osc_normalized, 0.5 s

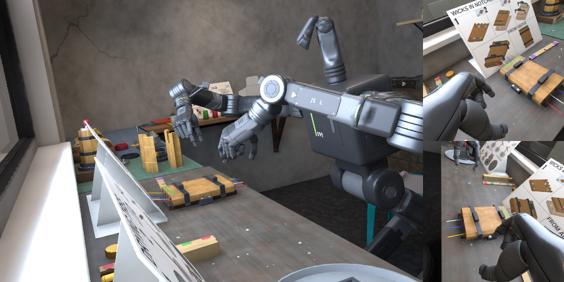R 494 -205 149, -26 21 -94, 54 84 4, 35, tips 15 12 124, 15 81 125, 6 43 74, -10 40 66, -22 40 59. L 471 148 153, -11 -40 -91, -97 26 0, 35, tips 15 -12 124, 15 -82 126, 6 -43 74, -10 -40 66, -22 -39 59. Base. Camera 793 1083 390, -26 -95 -18, -95 28 -12

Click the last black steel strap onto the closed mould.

[-0.001, -0.103, 0.020, 0.022, 0.107, -0.098, 0.27, 0.000, 0.000, 0.000, 0.000, 0.000, 0.000, 0.000, 0.000, 0.000, 0.000, 0.000, 0.000, 0.000, 0.000, 0.000, 0.000, -0.002, 0.000, 0.000, 0.000, 0.000, 0.27, 0.000, 0.000, 0.000, 0.000, 0.000, 0.000, 0.000, 0.000, 0.000, 0.000, 0.000, 0.000, 0.000, 0.000, 0.000, 0.000, 0.000, 0.000]
